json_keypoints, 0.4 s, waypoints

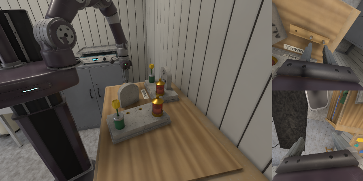R 344 -56 348, 0 0 -100, 0 100 0, 94. L -141 538 113, 1 0 -100, -98 18 -1, 38. Base. Camera 635 205 460, -78 41 -48, 50 87 -7
{"right": {"points": [344.5, -55.9, 468.2, 344.2, -113.1, 348.3, 344.2, 0.9, 348.1]}, "left": {"points": [-141.7, 538.7, 233.4, -169.2, 543.4, 113.2, -112.3, 533.3, 113.6]}, "base": [0.0, 0.0, 0.000]}

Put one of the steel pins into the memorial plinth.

{"right": {"points": [344.8, -55.9, 468.1, 344.6, -113.1, 348.2, 344.6, 0.9, 348.0]}, "left": {"points": [-163.6, 539.4, 208.8, -192.4, 544.5, 88.9, -135.5, 534.4, 88.8]}, "base": [-0.1, 0.0, 0.000]}
